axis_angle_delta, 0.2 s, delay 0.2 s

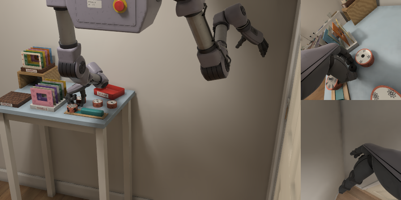R 535 -443 341, 46 15 -87, 13 -99 -10, 96, tips 15 -12 123, 26 105 124, 5 106 125, -16 106 122, -40 102 103. L 375 382 15, 0 1 -100, 0 -100 -1, 35, tips 15 -23 124, 23 -73 125, 5 -72 125, -11 -41 61, -27 -39 55. Base. Camera -1211 -495 816, 88 27 -40, 29 -96 1

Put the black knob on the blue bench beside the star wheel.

right position: 0.0 0.0 0.0
left position: -0.1 0.0 1.6; rotation: -0.11 0.59 -0.80 1.2; gripper: 4.2; thumb: 0.0 0.6 0.1; index: 0.0 0.1 0.0; middle: 0.0 -0.2 0.0; ring: 0.0 0.1 0.5; little: 0.0 0.1 0.3
base: 0.0 0.0 0.0
